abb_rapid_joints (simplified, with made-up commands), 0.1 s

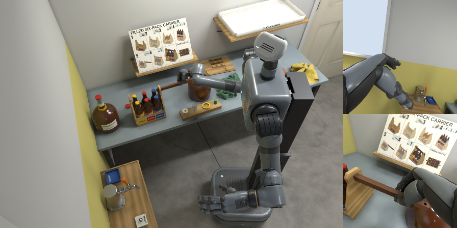R joints -14 12 3 119 -16 -73 75, 471 -415 237, 35 11 -93, 38 -93 3, 8, tips 17 33 124, 24 57 125, 6 57 125, -14 43 56. L joints -11 19 79 141 83 -87 32, 312 513 554, 70 -46 -55, -69 -64 -34, 96, tips 17 13 122, 29 -106 123, 6 -107 125, -18 -107 121. Torso joints 854. Base. Camera 385 951 1565, 8 -63 -77, -100 -5 -6
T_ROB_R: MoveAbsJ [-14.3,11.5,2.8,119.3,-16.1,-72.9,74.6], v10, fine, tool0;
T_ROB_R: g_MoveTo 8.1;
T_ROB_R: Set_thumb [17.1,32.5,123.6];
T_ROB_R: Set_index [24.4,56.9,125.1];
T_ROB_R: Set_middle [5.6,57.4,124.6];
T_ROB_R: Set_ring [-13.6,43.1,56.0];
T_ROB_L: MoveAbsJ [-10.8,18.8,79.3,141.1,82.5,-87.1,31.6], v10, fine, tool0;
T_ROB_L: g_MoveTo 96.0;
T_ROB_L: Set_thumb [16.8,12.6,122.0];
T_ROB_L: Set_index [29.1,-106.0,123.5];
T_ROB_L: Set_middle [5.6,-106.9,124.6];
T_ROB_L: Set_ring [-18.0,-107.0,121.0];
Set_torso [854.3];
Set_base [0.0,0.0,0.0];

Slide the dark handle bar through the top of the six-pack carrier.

T_ROB_R: MoveAbsJ [-9.4,11.6,0.9,115.1,-18.4,-74.4,76.7], v200, fine, tool0;
T_ROB_R: g_MoveTo 0.0;
T_ROB_R: Set_thumb [21.1,58.7,113.5];
T_ROB_R: Set_index [23.4,39.9,118.1];
T_ROB_R: Set_middle [5.6,47.5,120.2];
T_ROB_R: Set_ring [-13.5,43.1,55.9];
